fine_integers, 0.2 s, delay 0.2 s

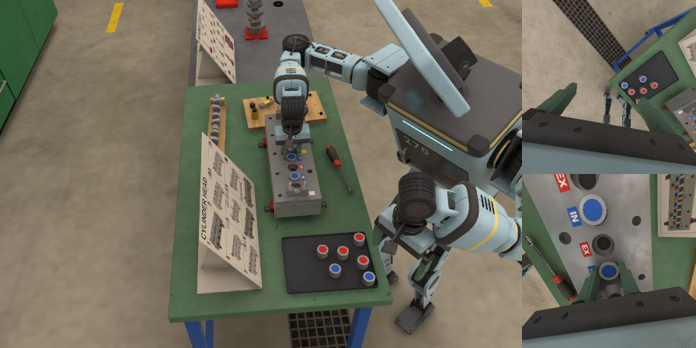R 361 -354 121, 1 0 -100, 82 -57 0, 33. L 550 212 338, 0 0 -100, 0 -100 0, 110. Base. Camera 1129 494 1229, -41 -55 -72, -78 63 -4
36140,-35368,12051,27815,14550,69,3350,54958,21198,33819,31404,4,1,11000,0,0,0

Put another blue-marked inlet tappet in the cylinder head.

36141,-35369,11949,27822,14553,72,4850,54961,21196,33814,31405,3,-1,11000,-21,-5,1
